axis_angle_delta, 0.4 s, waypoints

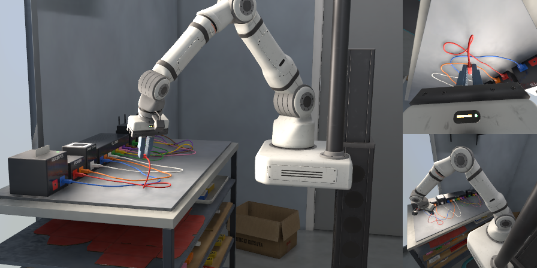R 481 363 121, 24 -26 -94, 74 67 0, 10. Base. Camera -19 1758 434, 22 -96 -17, -97 -23 0

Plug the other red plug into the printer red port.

position: 8.1 6.9 0.5; rotation: -0.01 -0.02 1.00 28.2; gripper: 0.0
base: 0.0 0.0 0.0
